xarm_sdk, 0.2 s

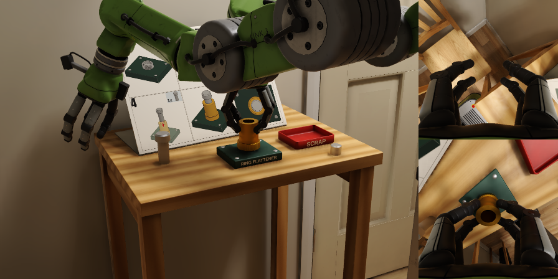R 529 0 79, 0 0 -100, -64 -77 0, 27, tips 20 -21 146, 18 22 146, -18 21 146, -18 -22 146. L 553 359 117, 28 32 -91, 75 -66 0, 50, tips 18 33 147, 18 -33 147, -18 -33 147, -18 33 147. Base. Camera -423 559 448, 85 -41 -34, -44 -90 -3
right.set_servo_cartesian([529.4, -0.5, 78.8, 179.8, -0.1, -40.0])
right.set_gripper_position(183)
right.move_thumb(19.8, -21.1, 146.1)
right.move_index(18.4, 22.1, 145.9)
right.move_middle(-18.4, 21.3, 146.0)
right.move_ring(-18.4, -21.7, 146.4)
left.set_servo_cartesian([552.8, 358.6, 116.5, -179.7, -25.1, 48.4])
left.set_gripper_position(339)
left.move_thumb(18.4, 33.0, 146.6)
left.move_index(18.4, -33.2, 146.7)
left.move_middle(-18.4, -32.6, 146.7)
left.move_ring(-18.4, 32.6, 146.7)
base.move(0.0, 0.0, 0.0)

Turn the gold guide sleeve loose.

right.set_servo_cartesian([529.7, -0.9, 79.1, 179.7, -0.1, -63.0])
right.set_gripper_position(227)
right.move_thumb(18.8, -26.1, 146.1)
right.move_index(18.4, 27.1, 145.9)
right.move_middle(-18.4, 26.3, 146.0)
right.move_ring(-18.4, -26.7, 146.3)
left.set_servo_cartesian([553.0, 358.4, 116.5, -179.7, -25.1, 48.4])
left.set_gripper_position(338)
left.move_thumb(18.4, 32.9, 146.6)
left.move_index(18.4, -33.6, 146.7)
left.move_middle(-18.4, -32.7, 146.8)
left.move_ring(-18.4, 32.7, 146.8)
base.move(0.0, -0.1, 0.0)
